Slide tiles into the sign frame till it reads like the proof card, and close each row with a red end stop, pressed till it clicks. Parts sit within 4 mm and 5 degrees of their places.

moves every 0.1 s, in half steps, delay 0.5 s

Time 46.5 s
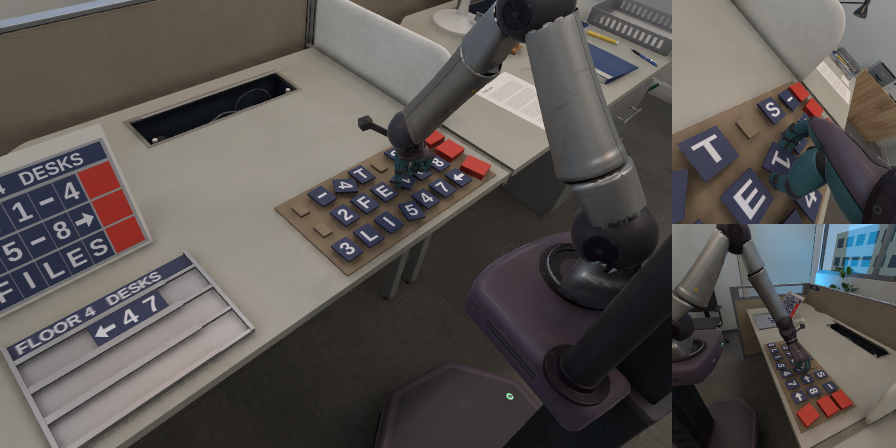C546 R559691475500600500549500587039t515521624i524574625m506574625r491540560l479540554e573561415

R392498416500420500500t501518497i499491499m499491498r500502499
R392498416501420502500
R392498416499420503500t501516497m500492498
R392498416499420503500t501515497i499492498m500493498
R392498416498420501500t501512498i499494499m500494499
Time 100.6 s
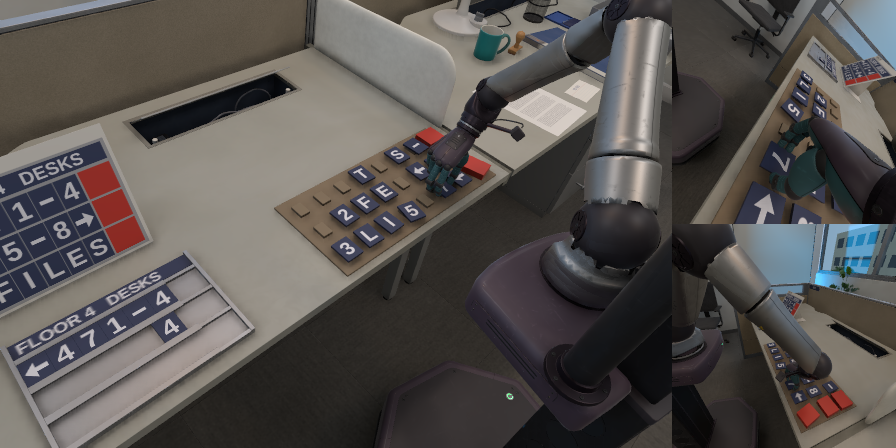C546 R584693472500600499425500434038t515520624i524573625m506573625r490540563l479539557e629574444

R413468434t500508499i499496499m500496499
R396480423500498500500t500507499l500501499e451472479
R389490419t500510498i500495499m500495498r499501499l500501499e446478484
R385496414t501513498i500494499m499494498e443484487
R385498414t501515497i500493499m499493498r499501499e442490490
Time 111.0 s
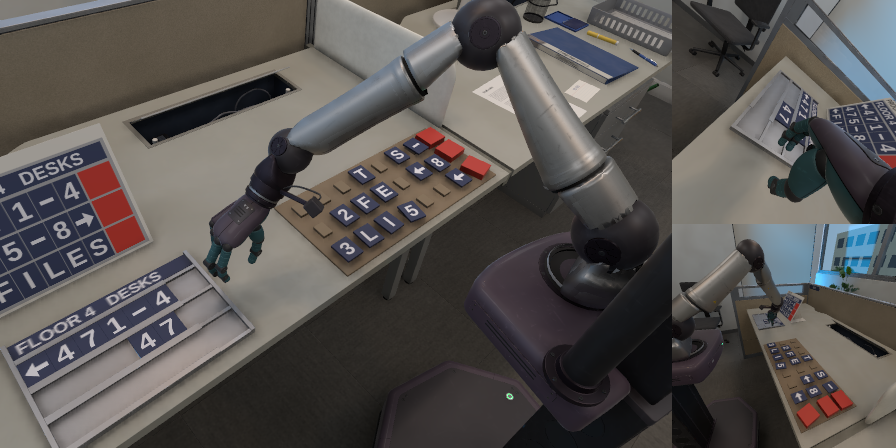C546 R474681395495600496426494433048t515515624i524578625m506578625r490541565l479539559e561575420

R603498592
R602500590e569488530
R603498592
R603498592500502500500
R603500592
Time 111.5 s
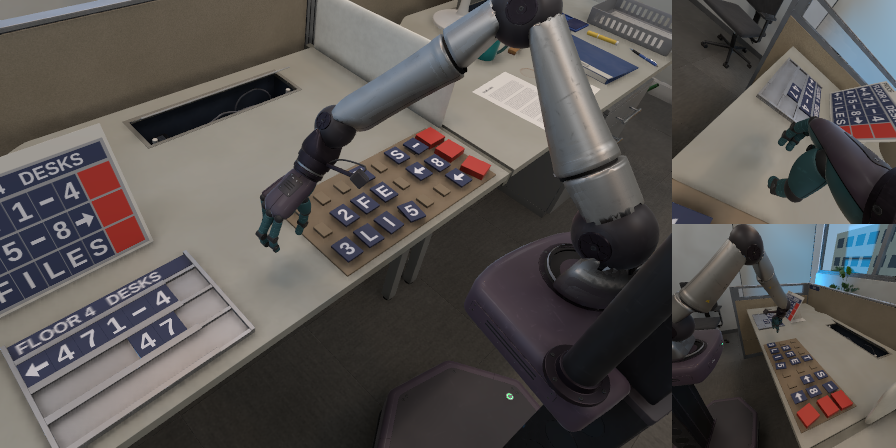C546 R495681415499600499425499434048t515515624i524578625m506578625r490540566l479539559e576569427

R603500592
R602500590
R600500591
R603500592e549504515
R603500592
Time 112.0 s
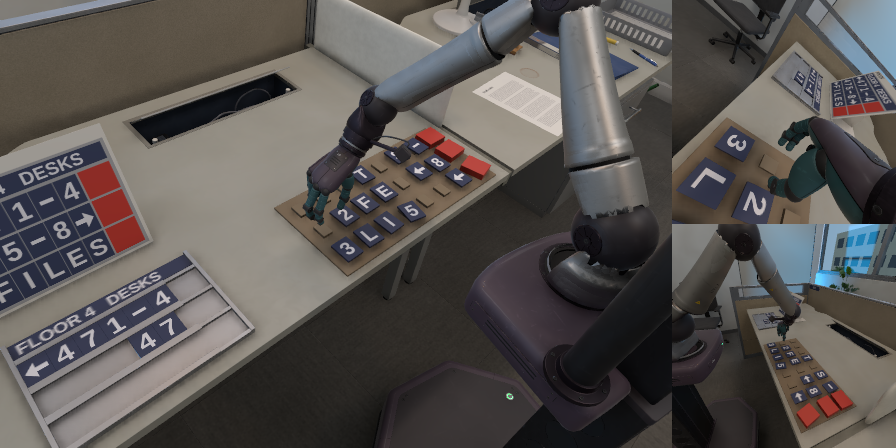C546 R517681435499600500425499434048t515515624i524578625m506578625r490540566l479539559e591567434

R601498593502502499500
R600498591
R603498592
R599500589
R596502586
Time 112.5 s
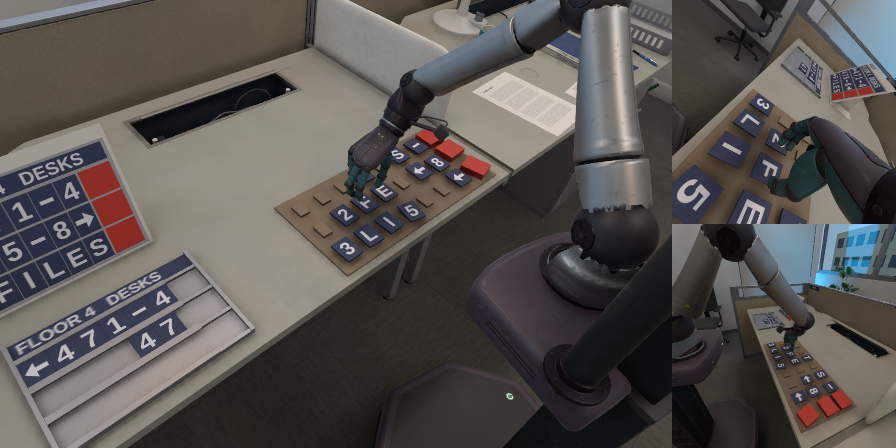C546 R538682454499600500424499434048t515515624i524578625m506578625r490540566l479539559e605567439

R585504577
R572506563499502498500
R553510545
R535514530
R521518518
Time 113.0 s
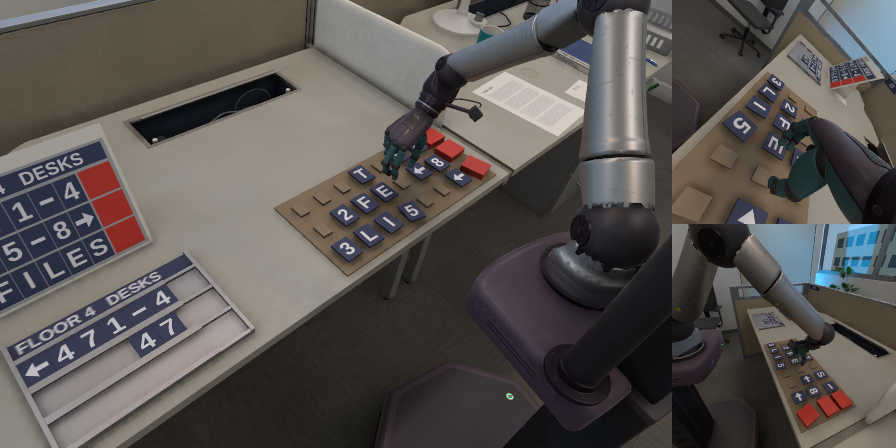C546 R559682474499600500424500435048t515515624i524578625m506578625r490540566l479539559e615570442

R509518508
R503514501
hold
hold
hold
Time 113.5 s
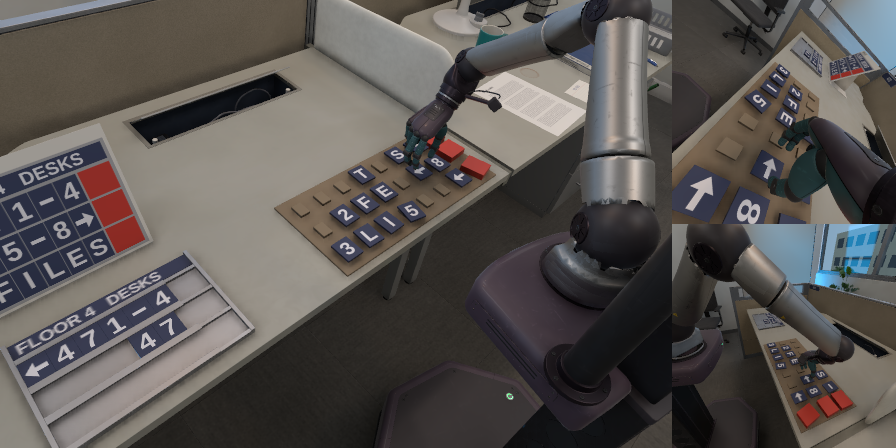C546 R572684486500600500423500436048t515515624i524578625m506578625r490540566l479539559e621575446

hold
hold
R499500496
hold
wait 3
R499512498
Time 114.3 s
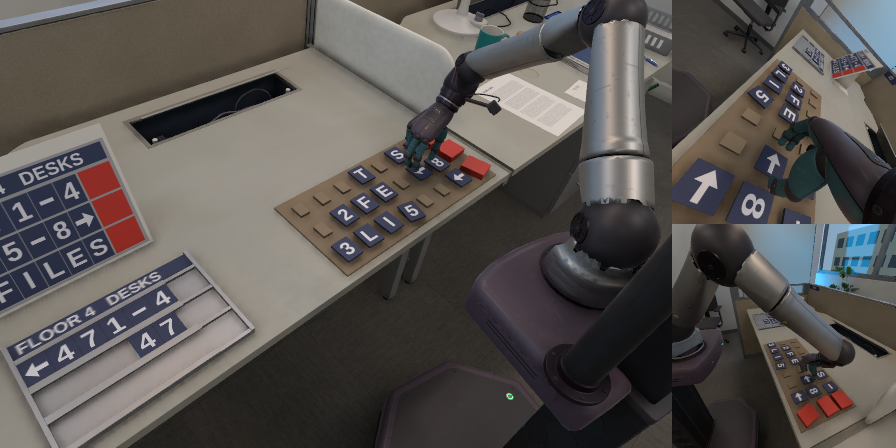C546 R572686486500600500423500436048t515515624i524578625m506578625r490540566l479539559e621577448

R497524499500502500500
R497532499
R499528498
R501520497
R502514499
hold
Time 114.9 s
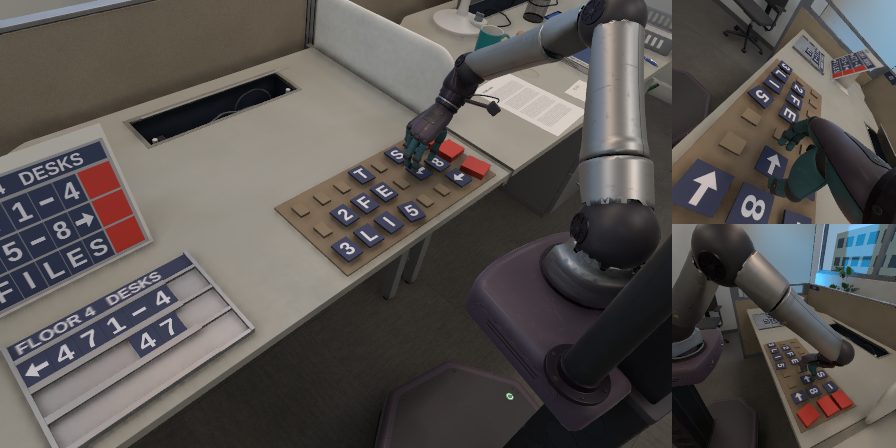C546 R572687486500600500423500436048t515515624i524578625m506578625r490540566l479539559e621577448

hold
hold
Rt500505500i500495500m500495500
hold
hold
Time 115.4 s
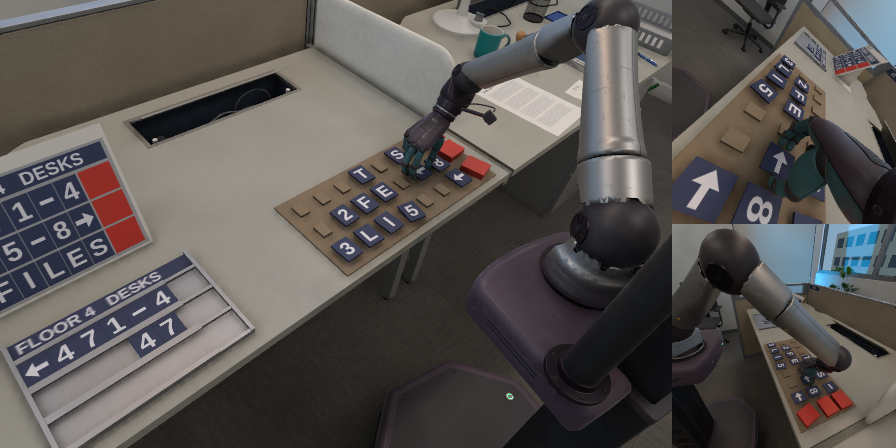C546 R572692486500600500423500436048t515515624i524578625m506578625r490540566l479539559e621581450

R499500498t500505500i499497500
Rt501519496i499491498m500491497r500500498l500501498
Rt503532491i498485496m500485495r500500497l501500497
Rl501501497
R501498497t502528493i498485497r500500497l501501497
R501496497t502525494i499487498m499487497r500500497
R501486497t502521495i499489498m499489497l500500498
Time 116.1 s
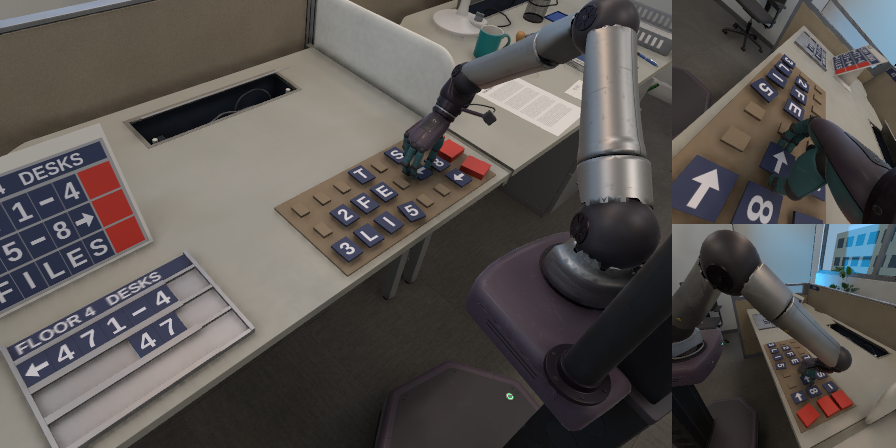C546 R572693486500600500423500436041t515518624i524574626m506574625r490540566l479539559e621581450

R498474494t501517497i499491499m500492498r500500497l500500498
R485460480t501513498i499494499m500494498l500500498e489470480
R466454461t501509499i500495499m500495499r500501497l500501498e482458472
R445460436t501507499i500497499m500497499l500501498e475452468
R428468419t500506499e472454467
R417480403500498500500r499501500l500501500e466460469
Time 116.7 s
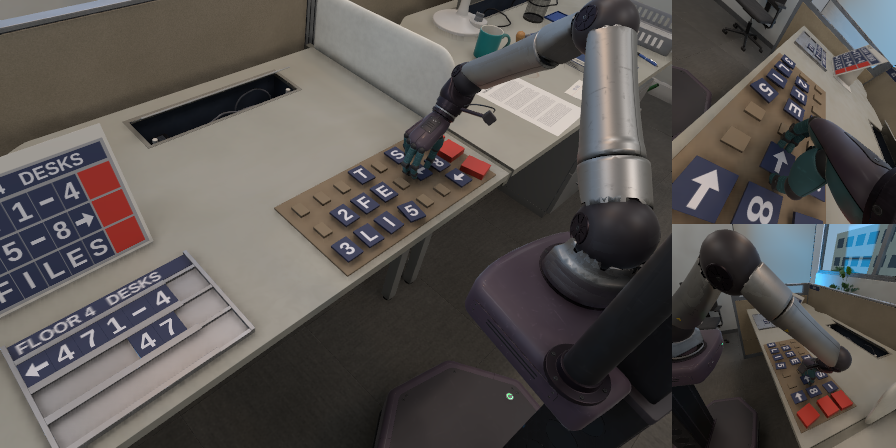C546 R572692486500600500423500436038t515520624i524573625m506573625r490540561l479540555e621581450

R410490395t500510499i500495500m500496499l500500501e463468472
R406494390t501515497i499493499m500494498r500501500l501500500e458472474
R406498390t501517497i499492499m500492498r500501499l500500499e456478477
R406498390499498503500t501515497i499493498m500493498e453482478
R409498391t501513498e451486480
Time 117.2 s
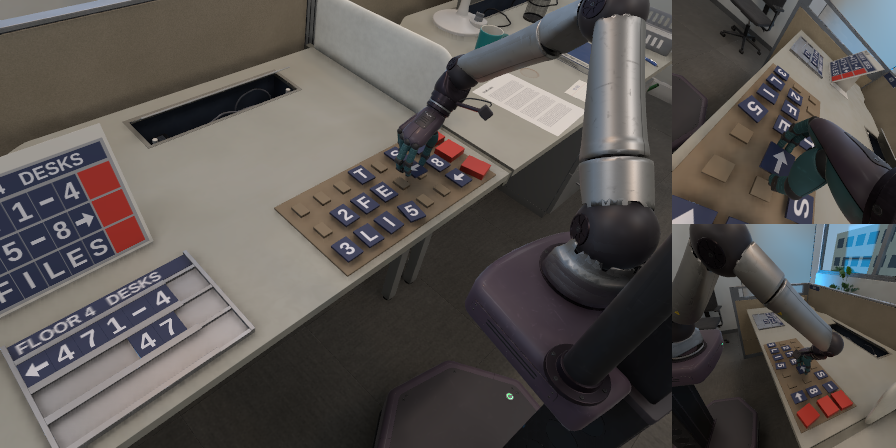C546 R564684477500600500423500436040t515518624i524573625m506573625r490541557l478541552e617572444

R409498391t501512498i500494499m499494499r500501499
R409498391
R407498392500498500500t501514497
R407498392t501513498
R407498392t501512498i499494499m500494498
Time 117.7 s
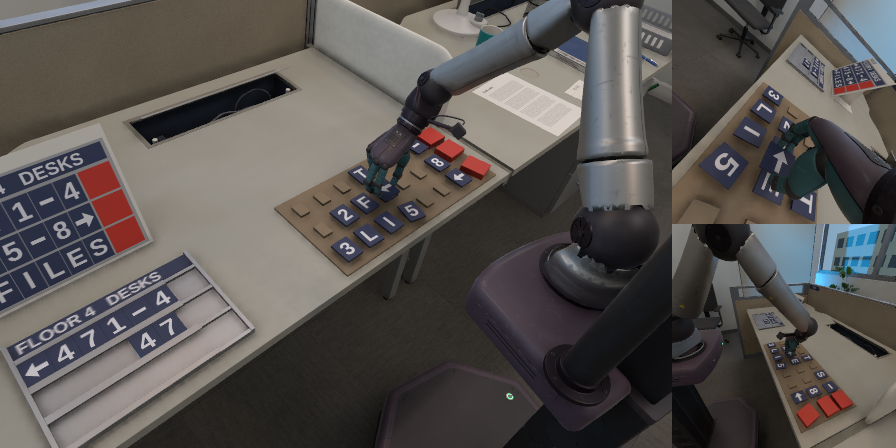C546 R544683455500600500424500436039t515519624i524573626m507573625r490542557l478541551e609566439

R407498392t501511498
R409498391t501510498
R409498391501498502500
R407496392t501512498e420506455
R407496392t501514498
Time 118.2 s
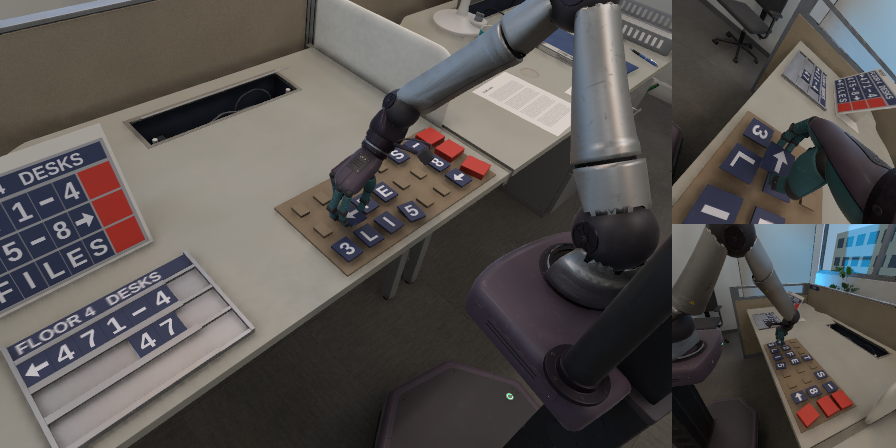C546 R524683432500600500424500434039t515519624i524574626m506574626r490543556l478541551e597565434

R409496391t501515498i499493499m500493499
R409498391m500493498
R409498391501498502500
R409498391t500513498i500494499m500494498
R411498397t500511498m500495499
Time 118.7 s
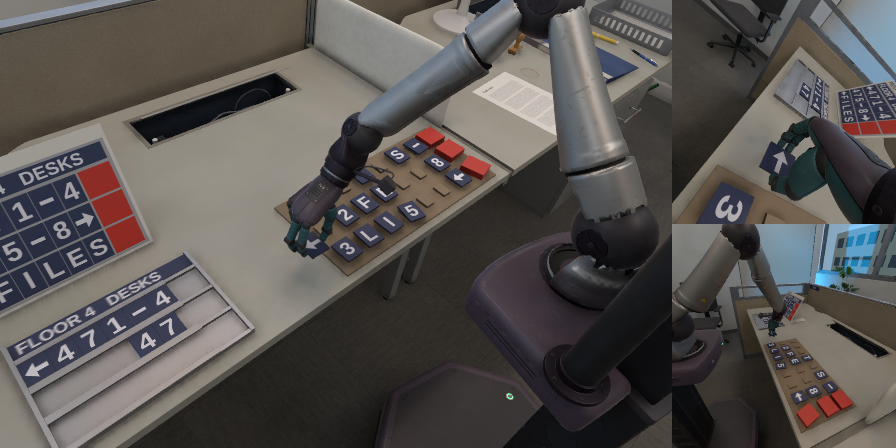C546 R504683409500600500425500434040t515519624i524573625m506573625r490543556l478541551e581566428

R417500403t500510498i500495499m500496499
R430506418t500509498i499496499
R444512432500498500500
R463522453t501510498
R477528470t501514498i500494499m500493498
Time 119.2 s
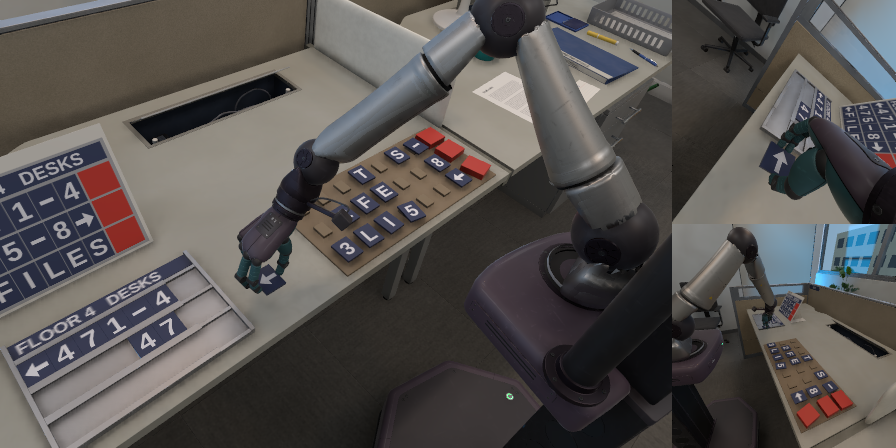C546 R484683387500600500426500433039t515519625i524573626m506573625r490543556l478541551e564569415

R489526485t501516497i499492499m500492498
R497520492t501517497
R499512498
Rt501515498
Rt501514498i500493499m499493498
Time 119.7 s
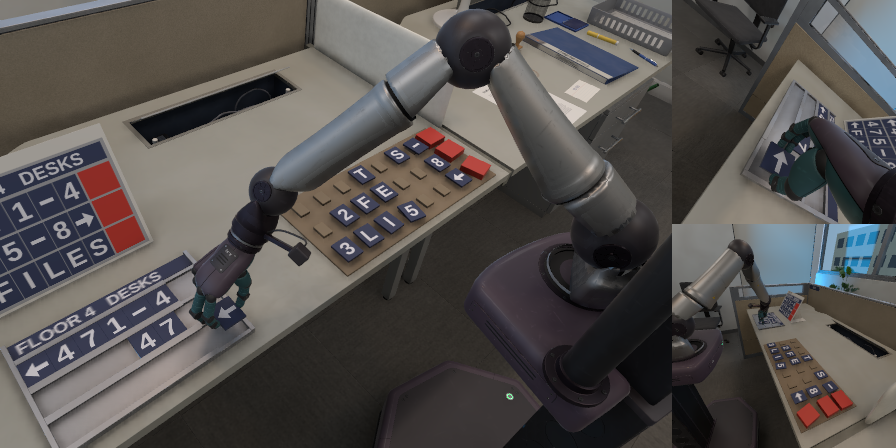C546 R469685370501600500426500432040t515519624i524573625m506574626r490543556l478541551e552574403

Rt501513498
Rt501512498i500494499m499494498
Rt501510498i499495499m500495498
Rt501509499i499496499m500496499
Rt501508499
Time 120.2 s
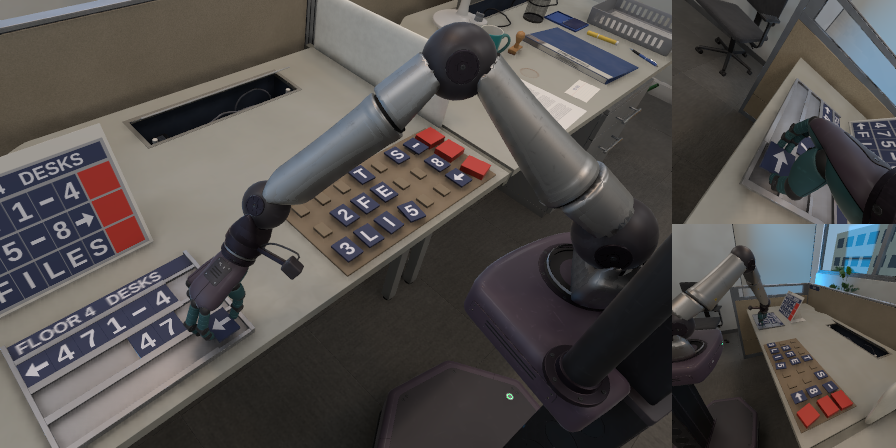C546 R468690368500600500426500432039t515519624i524573626m506573625r490543556l478541551e549578403

R504496501t501511498i500495499m500495499
Rt501513498i500494499m500494499
Rt501514497i500493499m500493498
hold
hold
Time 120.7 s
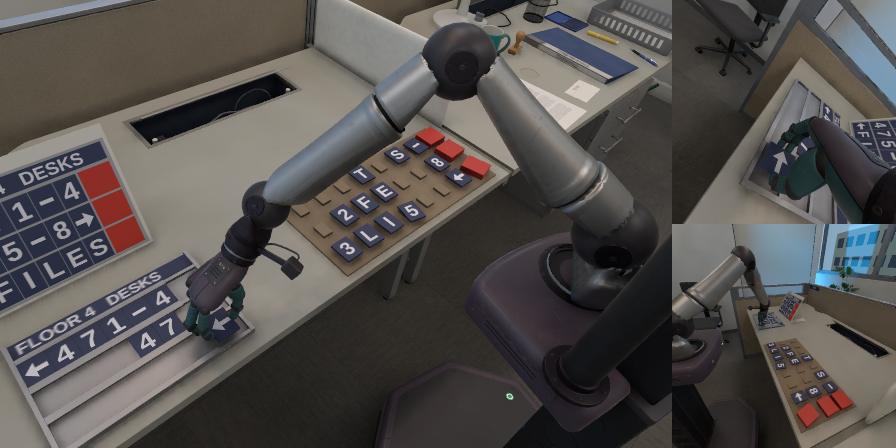C546 R468690368500600500426500432040t515519624i524573626m506573625r490543556l478541551e549578403

R505510496t501513498i499494499m500494498
R506520494e491512499
R506526494500498500500e489516499
R503520497e489514499
R501512502e494512502
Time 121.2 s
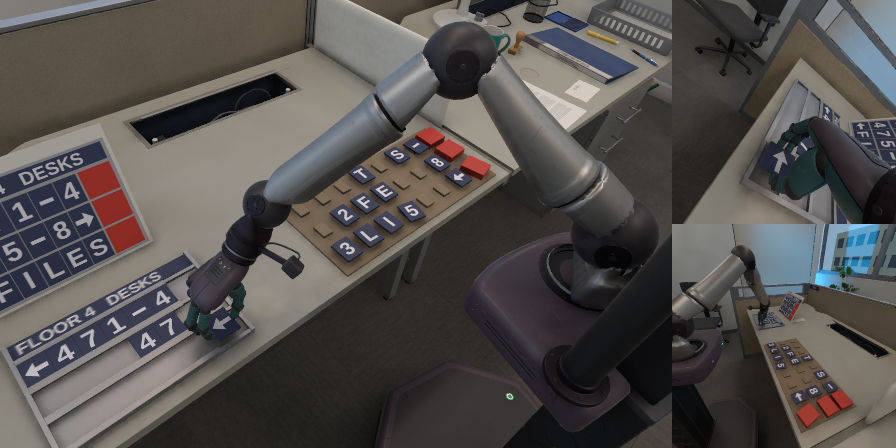C546 R468690368500600500426500432039t515519624i524573625m506573625r490543556l478541551e549578403

Re496508501
R499500504
Rt501514498i499493499
R499500503
hold
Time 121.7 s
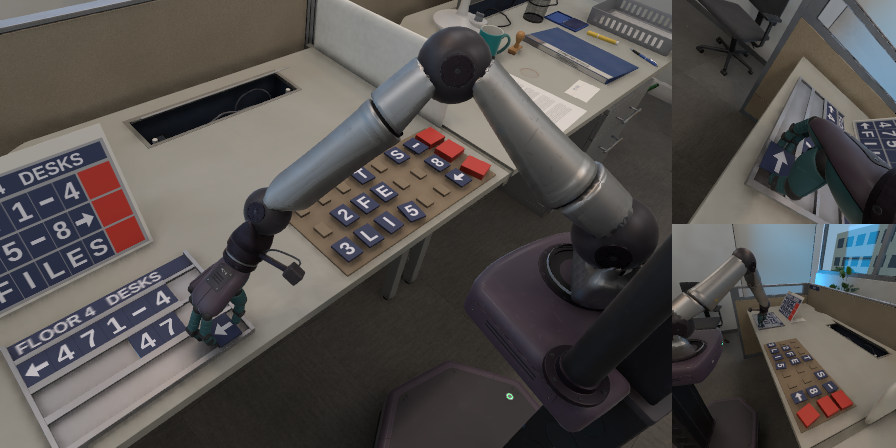C546 R468693367500600500427500432039t515519624i524573625m506573625r490543556l478541551e548580403

hold
Rt500512498i500495499m500495499
hold
hold
R502498499t500506499i500497499m500497499
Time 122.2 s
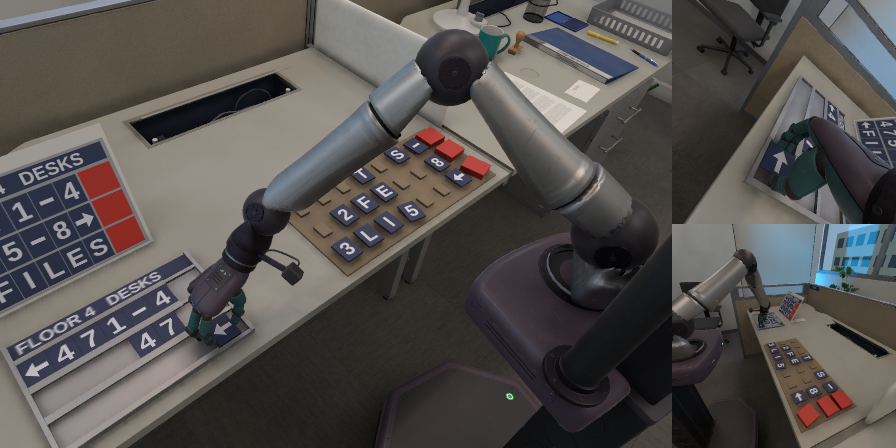C546 R468694368500600500427500432039t515519624i524573625m506573625r490543556l478541551e548581403

R504498499t500500501i499500500m500499500
R503496497t500498500i500502500m500502500
Rt500496500i500504500m500504500
hold
Rt500498500i500503500r500499501l500500501
R502498499m500501500r500498502
hold
Rr500500502l500500501
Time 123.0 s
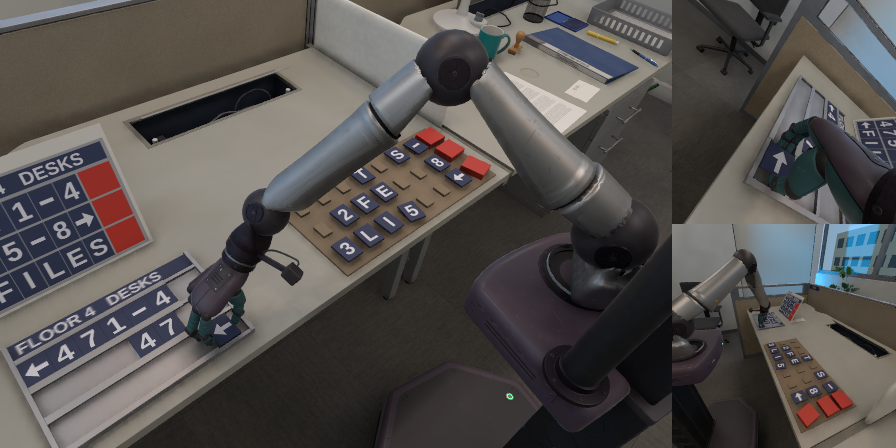C546 R468694368500600500427500432042t515517625i524574625m506574625r490543556l478541551e547581403

Rl500500501
R499498496497502505500
R492498490492502509500t500499499
R483496480488504515500r500500502l500500501
R469494470486502515500t500501500r500499503
R459494461488502515500r500498503l500500502
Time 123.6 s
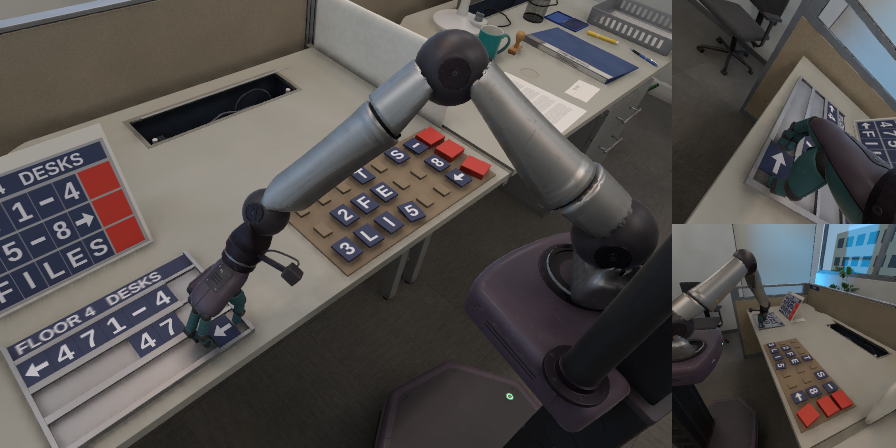C546 R468694368500600500427500432048t515515625i524578625m506578625r490542558l478541552e547581403

R453496455492500509500r500500502
R458498455r500500501
R465498463r500500501
R477500476l501499501
R489500487
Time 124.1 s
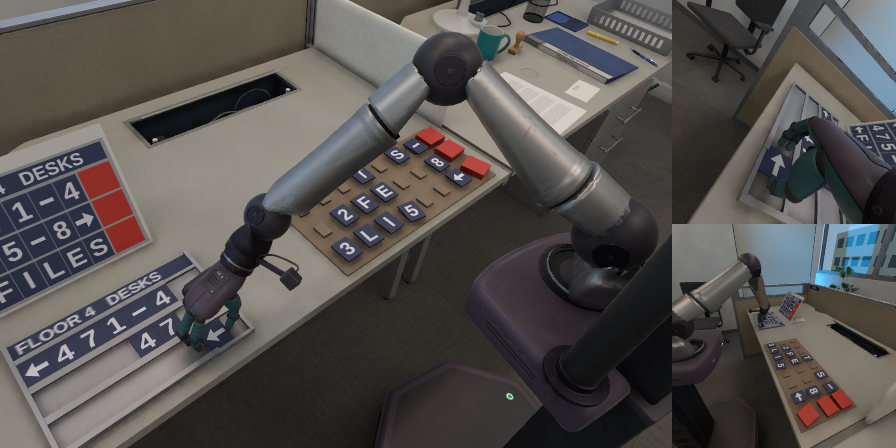C546 R464693364493600494426490433049t515514624i524578625m506578625r490541561l477541554e548584408

hold
hold
Rl500499501
hold
R502498499t499502500
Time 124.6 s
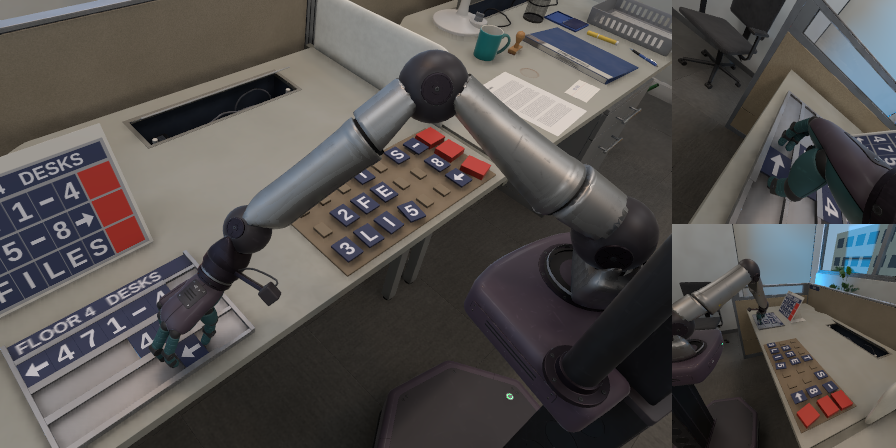C546 R456693356491599491427487433048t515514625i524578625m506578625r490541563l478541556e543589404

R505488503l501500500
R509474508
R522454522500500500500r500500501l501500501
R536442539501500497500t500499500m500501500r500500502
R554446562505500496500l500500502e546436518
R568456578506500494500r500500502e553438526
R578474594506500494500e556448536
R584486600506500492500l500500501
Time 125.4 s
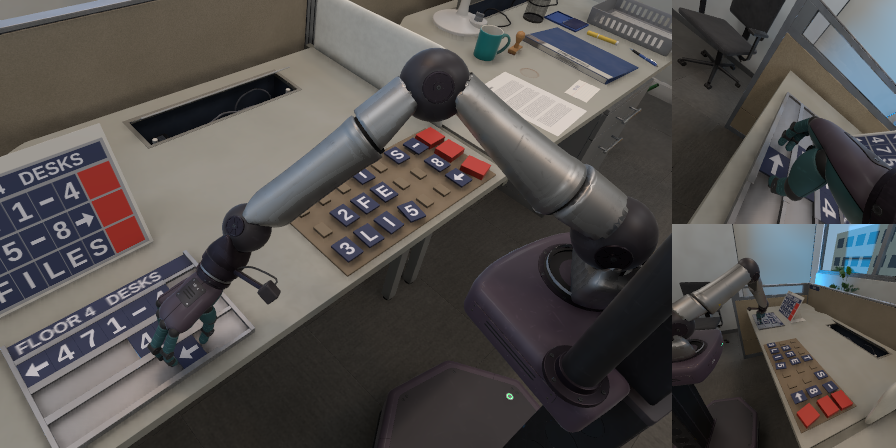C546 R456691357490599491427487433047t515516625i524578625m506578625r490541563l479540557e544588404

R587494602506500492500
R587498604508498491500
R589500603508498491500
R587498604506500492500
R589498603504500494500
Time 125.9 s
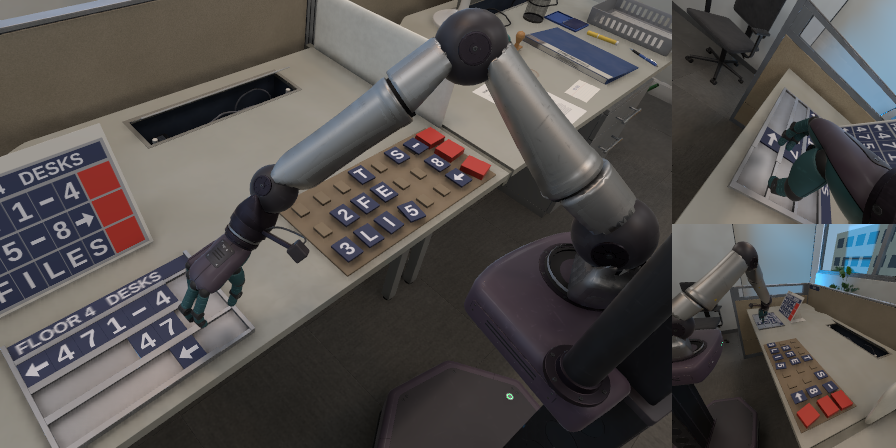C546 R468682372493600495426491433048t514515625i524578625m506578625r490541566l479540559e554576409

R589498603
R589500603e567488543
R587498604
R590498605
R590498605
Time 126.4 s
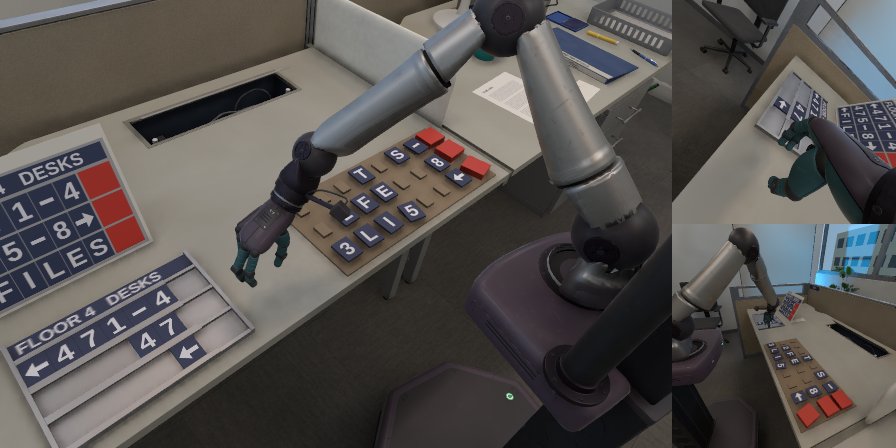C546 R486681394499600499426499433048t514515625i524578625m506578625r490541566l478539559e567569419

R590500605
R588500606
R587500604e555500526
R587500604500498500500
R586500600
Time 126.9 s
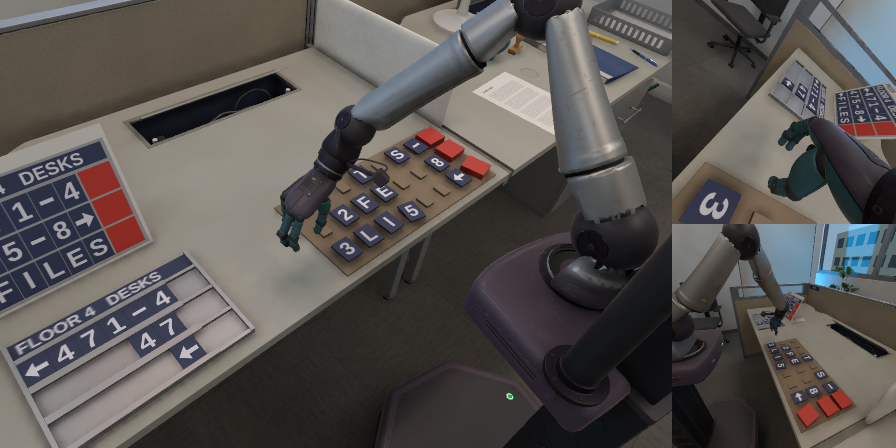C546 R505681416499600500426500433048t514515625i524578625m506578625r490541566l478539559e582566428

R582502595
R569504580
R555508564
R538512544
R526516527
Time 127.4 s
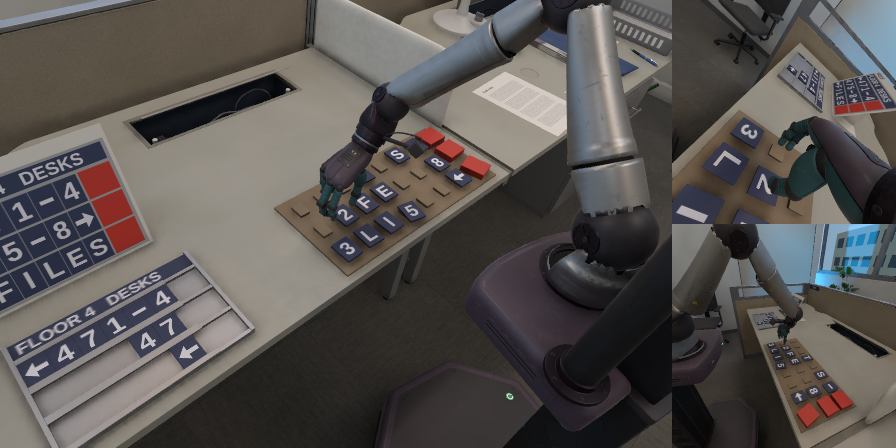C546 R523682439499600500426499432048t514515625i524578625m506578625r490541566l478539559e595566435

R515518514
R506516504
R503510501
hold
hold
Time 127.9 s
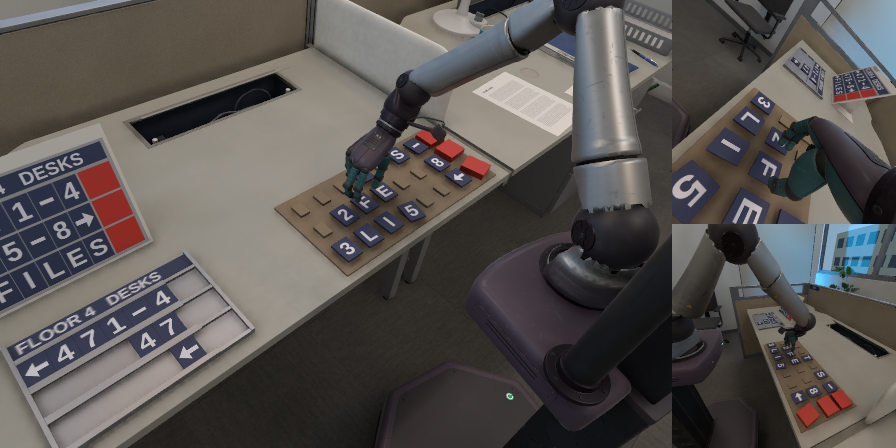C546 R535683454499600500427499432048t514515625i524578625m506578625r490541566l478539559e603568440

R501500497
hold
hold
hold
hold
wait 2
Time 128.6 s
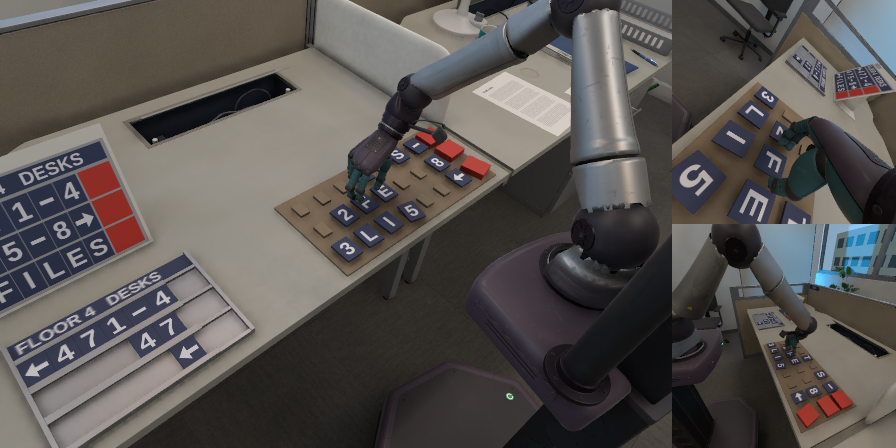C546 R537686455500600500427500432048t514515625i524578625m506578625r490541566l478539559e604570441

R499512496
R499524496
R499532496
R499528498
R502522499
R502514499
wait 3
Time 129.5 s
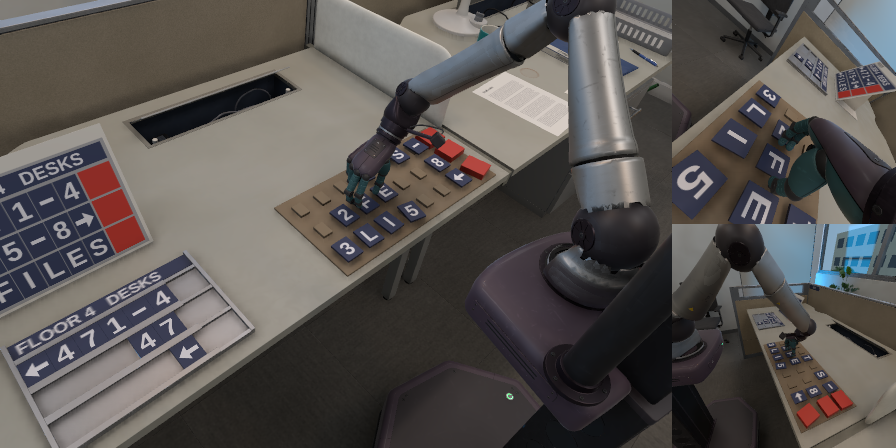C546 R536689454500600500427500432048t514515625i524578625m506578625r490541566l478539559e603573443

Rt501505500i500495500m500495500
R499500498
Rt500505500i500495500m500495500
Rt500507499i499497500m500498499
Rt501520495i499492498m500492497r500500497l500500498
Rt503532491i498486497m499487496l501500497
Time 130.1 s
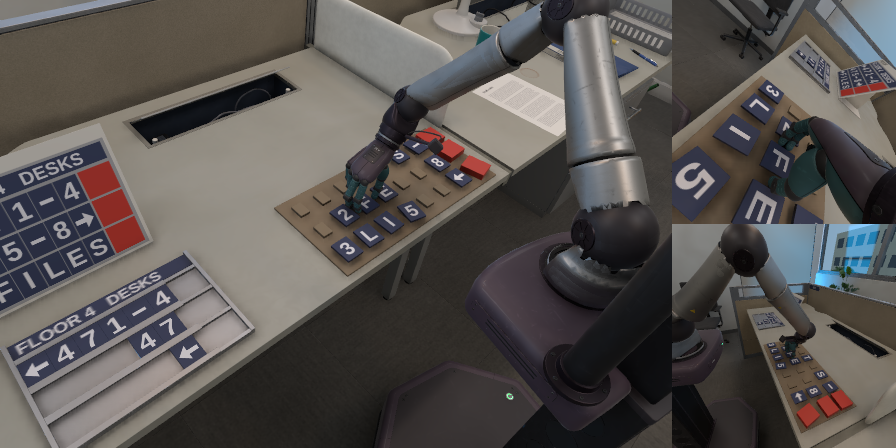C546 R536693454500600500427500432048t514515625i524578625m506578625r490541566l478539559e603575444

Rt503528492i499487497
Rt502526493i499486497r500500497l501501498
R501496497t502523494i499487497l500500498
R501486497t502520495i499489498m500489497r500500497l500500498
R498474494t501517496i499491498m500491498r500500497l500500498
